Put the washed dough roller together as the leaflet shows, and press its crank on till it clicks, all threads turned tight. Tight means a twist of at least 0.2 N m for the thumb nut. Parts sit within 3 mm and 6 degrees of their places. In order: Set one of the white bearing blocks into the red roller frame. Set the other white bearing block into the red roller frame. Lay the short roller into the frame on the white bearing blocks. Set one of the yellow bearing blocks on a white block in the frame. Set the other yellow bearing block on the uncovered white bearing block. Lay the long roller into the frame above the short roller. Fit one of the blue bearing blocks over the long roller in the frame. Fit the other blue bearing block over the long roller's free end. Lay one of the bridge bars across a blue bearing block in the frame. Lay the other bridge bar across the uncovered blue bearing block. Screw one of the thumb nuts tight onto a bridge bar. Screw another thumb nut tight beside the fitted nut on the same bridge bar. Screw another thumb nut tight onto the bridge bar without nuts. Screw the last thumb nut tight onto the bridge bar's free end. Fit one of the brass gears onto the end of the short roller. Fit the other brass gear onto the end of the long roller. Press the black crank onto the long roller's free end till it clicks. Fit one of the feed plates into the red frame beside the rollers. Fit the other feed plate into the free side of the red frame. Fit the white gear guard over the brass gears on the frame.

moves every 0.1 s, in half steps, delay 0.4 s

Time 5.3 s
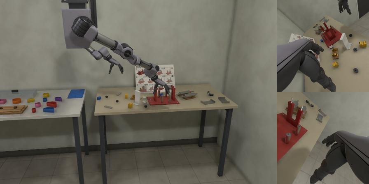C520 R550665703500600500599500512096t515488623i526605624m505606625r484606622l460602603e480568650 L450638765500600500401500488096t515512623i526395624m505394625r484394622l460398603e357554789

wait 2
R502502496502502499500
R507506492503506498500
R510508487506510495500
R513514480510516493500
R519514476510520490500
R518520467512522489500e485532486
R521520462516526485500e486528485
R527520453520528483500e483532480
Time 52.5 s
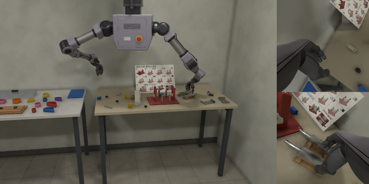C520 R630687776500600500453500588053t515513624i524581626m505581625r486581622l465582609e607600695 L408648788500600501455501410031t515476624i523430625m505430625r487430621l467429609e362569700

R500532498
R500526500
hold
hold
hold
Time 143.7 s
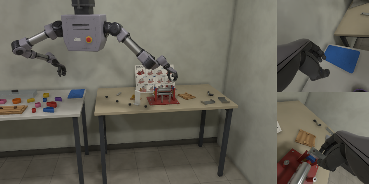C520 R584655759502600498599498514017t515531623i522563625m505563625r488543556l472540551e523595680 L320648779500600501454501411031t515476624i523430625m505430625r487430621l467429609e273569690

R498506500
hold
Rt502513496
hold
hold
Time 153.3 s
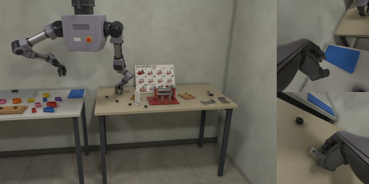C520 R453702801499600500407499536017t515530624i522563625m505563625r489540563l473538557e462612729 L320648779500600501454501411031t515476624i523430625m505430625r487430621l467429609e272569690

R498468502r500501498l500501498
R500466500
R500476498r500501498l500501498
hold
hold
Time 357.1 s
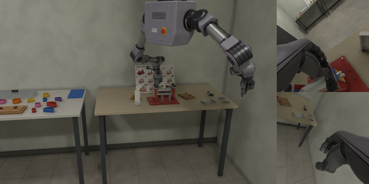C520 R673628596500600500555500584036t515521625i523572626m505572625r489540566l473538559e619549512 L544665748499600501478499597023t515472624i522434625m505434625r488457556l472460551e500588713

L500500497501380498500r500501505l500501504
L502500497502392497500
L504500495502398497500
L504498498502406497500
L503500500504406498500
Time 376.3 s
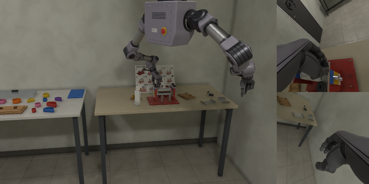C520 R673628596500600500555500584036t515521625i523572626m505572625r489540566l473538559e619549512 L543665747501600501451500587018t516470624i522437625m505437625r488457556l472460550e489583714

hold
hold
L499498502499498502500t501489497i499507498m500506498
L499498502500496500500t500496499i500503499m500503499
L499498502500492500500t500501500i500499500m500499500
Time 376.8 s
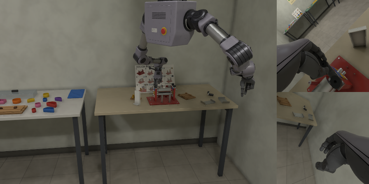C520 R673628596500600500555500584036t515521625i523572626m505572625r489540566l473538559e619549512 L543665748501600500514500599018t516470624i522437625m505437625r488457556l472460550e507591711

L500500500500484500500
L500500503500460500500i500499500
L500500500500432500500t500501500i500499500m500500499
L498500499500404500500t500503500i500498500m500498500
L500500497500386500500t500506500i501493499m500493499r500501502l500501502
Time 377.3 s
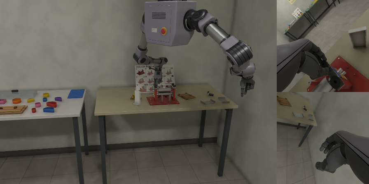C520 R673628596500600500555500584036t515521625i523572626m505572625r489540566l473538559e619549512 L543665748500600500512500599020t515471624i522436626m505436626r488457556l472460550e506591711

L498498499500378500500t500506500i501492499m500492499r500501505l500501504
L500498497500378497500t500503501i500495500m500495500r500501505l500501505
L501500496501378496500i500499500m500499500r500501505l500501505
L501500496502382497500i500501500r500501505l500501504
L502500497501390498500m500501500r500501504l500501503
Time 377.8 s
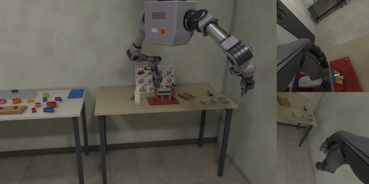C520 R673628596500600500555500584036t515521625i523572626m505572625r489540566l473538559e619549512 L543666748499600500450499587027t515475624i522432626m505432625r488457556l472460551e490584714

L502500497501398496500r500501503l500501502
L502500497502404497500
L502500497503406500500
L504500498503406500500
L503500500503402500500
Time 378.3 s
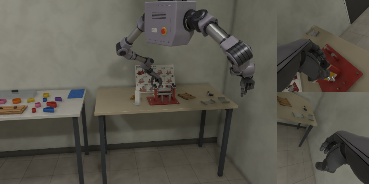C520 R673628596500600500555500584036t515521625i523572626m505572625r489540566l473538559e619549512 L543665748498600499400498502035t515478625i523428625m505428625r489459565l473462558e469574704

L504500498503398500500
L503500500502392501500
L504502501502384501500
L503500502503380502500
L499502502502376504500
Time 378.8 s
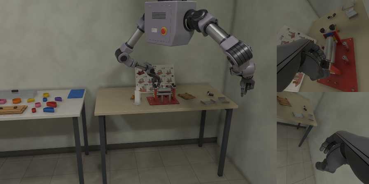C520 R673628596500600500555500584036t515521625i523572626m505572625r489540566l473538559e619549512 L544665747500600498432499427035t515478625i523428625m505428625r489460566l473463559e473583680

L499500504500376503500m500498501
L500500503500376503500
L502498501500390503500
L501498498500410503500
L500498500499442504500
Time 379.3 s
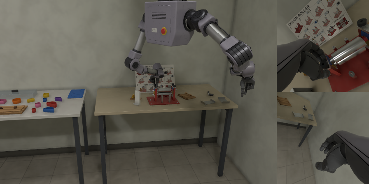C520 R673628596500600500555500584036t515521625i523572626m505572625r489540566l473538559e619549512 L544665748501600499524499403034t515478625i523428625m505429625r489460566l473463559e494595668

L498500499498474503500
L500500500499492502500
hold
hold
Lt500495499i500502500m500504499
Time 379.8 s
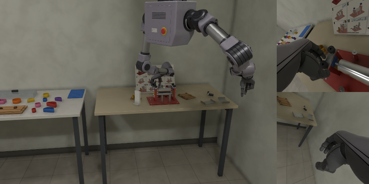C520 R673628596500600500555500584036t515521625i523572626m505572625r489540566l473538559e619549512 L544665748501600500589499454035t515478625i523428625m505428626r489460566l473463559e513600676

Lt500493499i499506500m500507499
Lt500494500i499509500m500510500
L500500497500502500500m500504500
L500500497500504500500t500497500i500504500m500499500
L501502498500506500500t501493498i500503499m500504498
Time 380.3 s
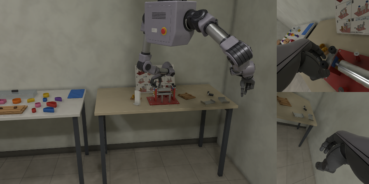C520 R673628596500600500555500584036t515521625i523572626m505572625r489540566l473538559e619549512 L544665748500600500590500457031t515475624i523429625m505430625r489460566l473463559e514600677

L500502500500514500500t502478492i499511496m500512495r500500497l500499498
L500500500500526500500t503471488i499515495m500516494l500500497
L500500500500550500500t503473489r500500497
L500500500500572500500r500500497l500500498
L498500499500596500500t502474490l500500498
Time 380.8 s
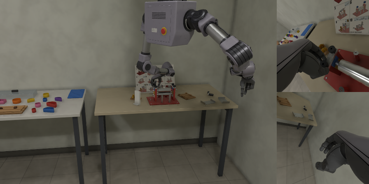C520 R673628596500600500555500584036t515521625i523572626m505572625r489540566l473538559e619549512 L544665748500600500589500454019t515470624i522436625m505435625r489460566l473463559e514600676

L498500499501612498500t503472489i499515495r500500497l500500498
L498500499500618497500t503471488m500515494r500499497l500499498
L498500499500618497500t503470487i499515494l500499498
L498500499500620497500t502472488i499514495m500514494r500499497l500499498
L498500499500620497500t502474489m500513494l500499498
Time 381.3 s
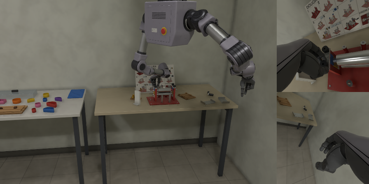C520 R673628596500600500555500584036t515521625i523572626m505572625r489540566l473538559e619549512 L544665748499600499547500412017t515469624i522437625m505437625r489460561l473462555e504598669

L498500499500608497500t502475490i499513496r500499498
L498500499500602497500m500513495r500499499l500499499
L498500499498596499500t502475491m500512495
L498500499498592499500t502476491i499512496r500499500
L499500502498592499500
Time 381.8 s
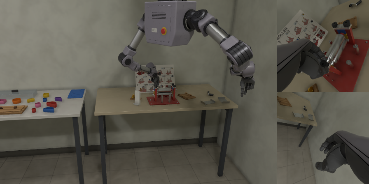C520 R673628596500600500555500584036t515521625i523572626m505572625r489540566l473538559e619549512 L544665747499600500448499414017t515469624i522437625m505437625r488458556l472461552e479588673

L499500502497596500500
L499500502497600500500
L499500502497604500500
L499500502497610500500
L499500502497618500500
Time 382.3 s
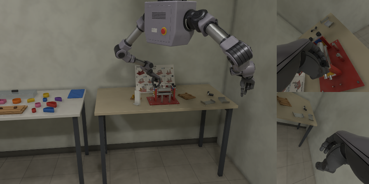C520 R673628596500600500555500584036t515521625i523572626m505572625r489540566l473538559e619549512 L544666747500600501402500481017t515469624i522437625m505437625r488457556l472460551e468577695

L499500502497620500500
L500500503496620502500
L500500503498618503500
L502498501498606503500
L502498501498584503500
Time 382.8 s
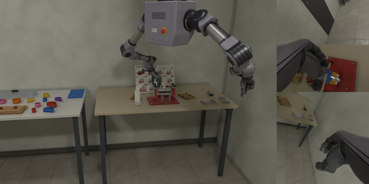C520 R673628596500600500555500584036t515521625i523572626m505572625r489540566l473538559e619549512 L543666748500600502428499570017t515469624i522437625m505437625r488457556l472460551e479578712

L500498500498552503500
L500498500499526502500
hold
Lt498476491
hold
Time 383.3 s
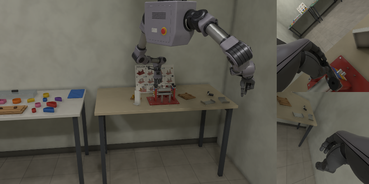C520 R673628596500600500555500584036t515521625i523572626m505572625r489540566l473538559e619549512 L544666748501600500507500600017t517469624i522437625m505438625r488457556l472460551e504590712

Lt499488496i500507498m500506498
Lt501500500i500500501m500501500
L500500500502500501500i500499500m500499500
L499500502502498501500t499500500
L497500500500492500500t499500499i500500499m500499499
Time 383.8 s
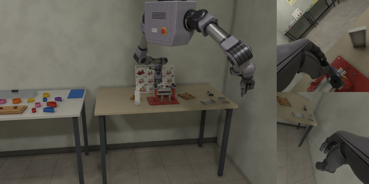C520 R673628596500600500555500584036t515521625i523572626m505572625r489540566l473538559e619549512 L544665748501600499513500599017t517469624i522437625m505438625r488457556l472460551e507591711

L497500500500482500500t499501500i500499500m500499500
L498500499500460500500t499505500i500495500m500495500
L498500499500430500500t498507500i501493500m500492500r500502504l500501504
L498500499500410500500i500495500r500501505
L498500499498400499500m500497500r500501505l500501505
L501498498500408497500r500501505l500501504
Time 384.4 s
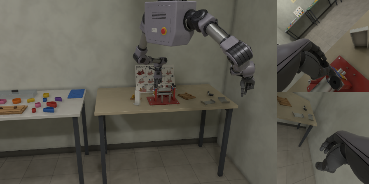C520 R673628596500600500555500584036t515521625i523572626m505572625r489540566l473538559e619549512 L544665748500600500507500600022t518472624i522435625m505435625r488457556l472460551e505591711

L501498498500424497500r500501504l500501504
L501498498500448497500r500501504
L501500498
hold
hold
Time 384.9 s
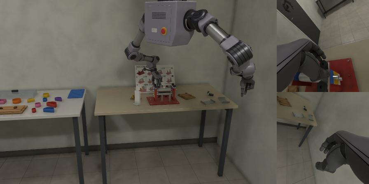C520 R673628596500600500555500584036t515521625i523572626m505572625r489540566l473538559e619549512 L543666748499600500440499580035t516479624i523428625m505428625r489459562l473462557e486582714

hold
Lt499498500i500503500m500503500
Lt499494500i499507500m500506500
Lt499491500i499510500m500509500
L500500500502502501500t500490500i500505500m500510500
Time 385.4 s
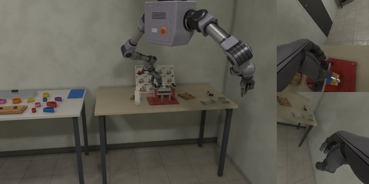C520 R673628596500600500555500584036t515521625i523572626m505572625r489540566l473538559e619549512 L544665747500600500423500564035t516479624i523428625m505428625r489460566l473462559e480578713

Lt500492500i500505500m500505500
L500500500500504500500t501495498i500505498m500503498
L499500502500508500500t503478491i499514495m500511494r500500497l500500498
L499500502500512500500t505463483i498520492m500518491
L496500502500524500500t505460480i498522491m500519490r500500497l500500497
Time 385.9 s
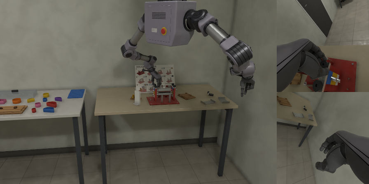C520 R673628596500600500555500584036t515521625i523572626m505572625r489540566l473538559e619549512 L543665747500600500424500565020t515472625i522436626m505436626r489460566l473462559e480578713

L498498503500536500500t503468486i498519493m500516493r500500497
L498498506500552500500t502474489i499515494m500514493r500500497l500500498
L498498506500566500500t501470487i499518493m500516492r500500497l500500498
L498500506502582501500t500468485i498520492m500518491r500499497l500500498
L501500506502592501500t500466483i498522491m500519491l500499498
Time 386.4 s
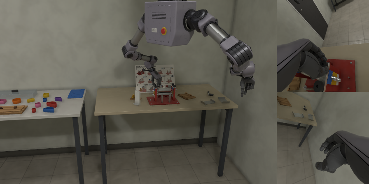C520 R673628596500600500555500584036t515521625i523572626m505572625r489540566l473538559e619549512 L543666747500600500433500574016t516468623i522438625m505437625r489460563l473462557e483580713

L501498506500584503500t499467484r500499497l500499498
L501498506500564503500i498522491m500518491r500499498l500499498
L499498504500536503500t498468485m500516492l500499498
L496498505502516501500
L496498505t496469486i498521492m500515493r500499499l500499499
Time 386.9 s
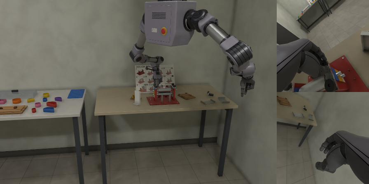C520 R673628596500600500555500584036t515521625i523572626m505572625r489540566l473538559e619549512 L544666748501600500491500600016t519468623i522436625m505438624r488459558l473461553e498588713

Lt495470486
Lt497477491i499516494m500511495
Lt498492498i500506499m500504499
Lt500501500i500501500m500500499r500501501
Li500500499m500499500
Li500500499
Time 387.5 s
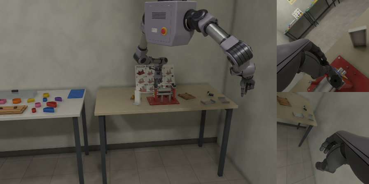C520 R673628596500600500555500584036t515521625i523572626m505572625r489540566l473538559e619549512 L544665748501600500513500599016t520468623i522436626m505438625r488457556l472460551e507591711

L495500504t500501500m500500499
Lt500503500i500499500m500498499
Lt498507501i500495500m500493500r500501503l500501503
L496496502t497507500i501494499m500492500r500501505l500501504
L499482502t496505501i500496500m500493501r500502506l500501504
L501464498500498500500i500499500m500498500r500501505l500501504
L502448501500482500500i500501500m500501500r500500504l500501504
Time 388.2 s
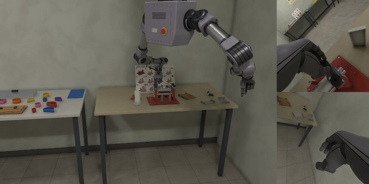C520 R673628596500600500555500584036t515521625i523572626m505572625r489540566l473538559e619549512 L544665748501600500514500599022t520470623i522432626m505434624r488458556l472460551e507591711

L507442500500462500500t499501500m500502500l500501503
L510446503500446500500r500500502l500501502
L513458500498438499500
L513464500498432499500
L514468501498430499500
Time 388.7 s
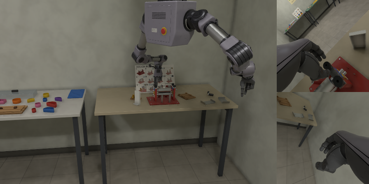C520 R673628596500600500555500584036t515521625i523572626m505572625r489540566l473538559e619549512 L544659748500600501509499600035t516478625i523427625m505427625r489460564l473462557e502589713

L514470501498432499500
L513472500500430497500
L512474501500432497500
L513474502500430497500
L515474504500432497500
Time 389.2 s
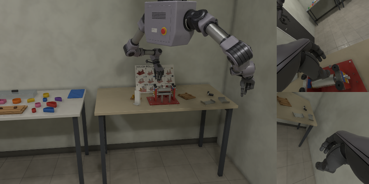C520 R673628596500600500555500584036t515521625i523572626m505572625r489540566l473538559e619549512 L547648749499600501458499591035t515479624i523428625m505428625r489460566l473463559e484576720

L514472501500430497500
L514474501501432498500
L516472499501432498500
L518470499500434497500
L520466500500434497500
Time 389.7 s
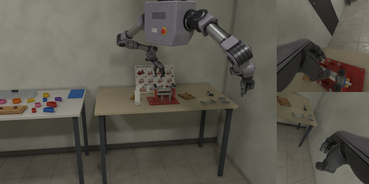C520 R673628596500600500555500584036t515521625i523572626m505572625r489540566l473538559e619549512 L550641749499600500414499551035t515479624i523428625m505428625r489460566l473463559e469557726

L517468500501446498500
L516472499502458497500
L512480501502472497500
L509484502501480498500
L506490502
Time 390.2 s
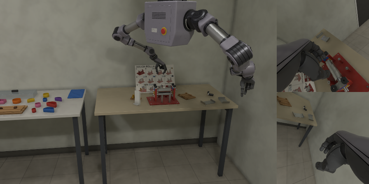C520 R673628596500600500555500584036t515521625i523572626m505572625r489540566l473538559e619549512 L554633749499600499400499495035t515479624i523428625m505428625r489460566l473463559e462547725

hold
hold
hold
B500500501
B500499507
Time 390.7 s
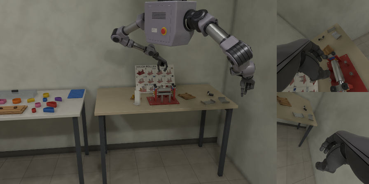C520 R673628596500600500555500584036t515521625i523572626m505572625r489540566l473538559e619549512 L557628749500600500404500471035t515479624i523428625m505428625r489460566l473463559e461549721

B501498517
B502495530
B502493544
B503491556
B503490564
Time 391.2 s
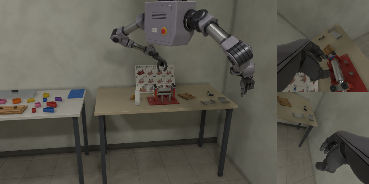C520 R673628597500600500554500584036t515521625i523572626m505572625r489540566l473538559e620549512 L555628749500600500405500470035t515479624i523428625m505428625r489460566l473463559e460549720

B504488572
L500500500 B504487576
B505487580
B505487583
B505487580
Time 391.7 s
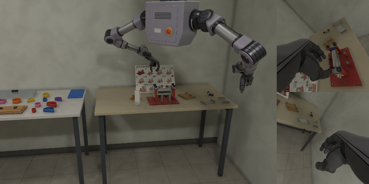C520 R680628618500600500538500593036t515521625i523572626m505572625r489540566l473538559e641549523 L537628746500600500412501453035t515479624i523428625m505428625r489460566l473463559e449549703

B504487578
B504488573
B504489565
B503491555
B502493544
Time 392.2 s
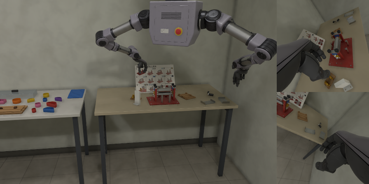C520 R683628651500600500510500599036t515521625i523572626m505572625r489540566l473538559e671549548 L509628734500600500429501430035t515479624i523428625m505428625r489460566l473463559e437549668

B501495531
B501497518
hold
hold
hold
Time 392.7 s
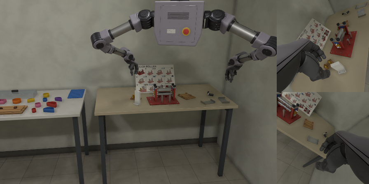C520 R679628674500600500490500599036t515521625i523572626m505572625r489540566l473538559e690549574 L493628720500600500444501417035t515479624i523428625m505428625r489460566l473463559e436549639

hold
hold
R500502500 L500502500
R500510500e500510500 L500510500e500510500
R500522500e502520502 L500522500e498520502
R500536500e502534502 L500536500e498534502
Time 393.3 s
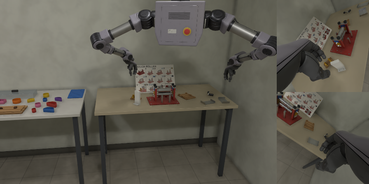C520 R679628677500600500488500599036t515521625i523572626m505572625r489540566l473538559e692549578 L491628719500600500446500416035t515479624i523428625m505428625r489460566l473463559e436549635

R500546500e491554496 L500546500e506554492
R500554500e480572492 L500556500e515572484
R500554500e482570494 L500554500e513568487
R500546502e493554497 L500546500e505552495
R500540502e502538502 L500540500e498538502
